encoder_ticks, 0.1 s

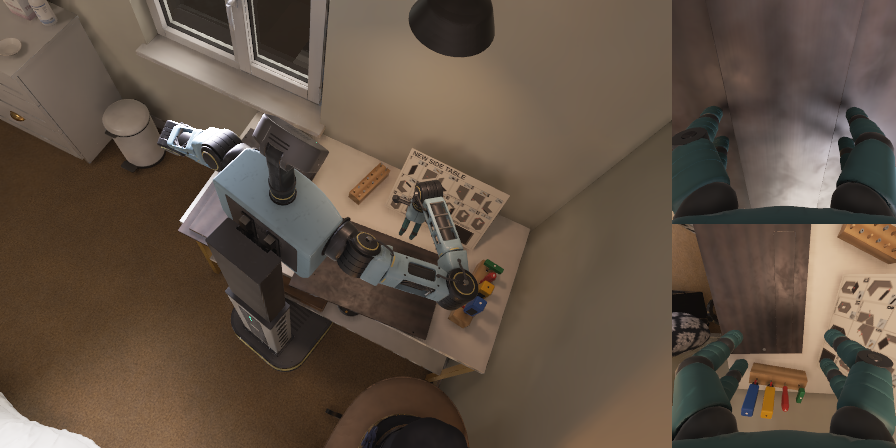R joints 59 71 -70 123 -104 87 -147, 390 -268 1105, 0 0 -100, 96 30 0, 85, tips 19 -50 131, 19 50 131, -19 50 131, -19 -51 131. L joints -8 61 -58 103 28 -46 -24, 195 308 801, 0 -1 -100, -21 98 0, 112, tips 19 71 128, 19 -71 128, -19 -71 128, -19 71 128. Torso joints 914. Base. Camera -315 -355 2448, 36 19 -91, 62 -78 8
2714,2851,1248,3443,864,3034,380,85,19,-50,131,19,50,131,-19,50,131,-19,-51,131,1953,2746,1394,3215,2372,1521,1770,112,19,71,128,19,-71,128,-19,-71,128,-19,71,128,914,0,0,2048

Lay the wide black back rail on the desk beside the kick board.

2714,2851,1247,3443,864,3034,380,84,19,-50,131,19,50,131,-19,50,131,-19,-51,131,1954,2737,1392,3202,2369,1526,1767,112,19,72,128,19,-72,128,-19,-72,128,-19,71,128,914,0,0,2048
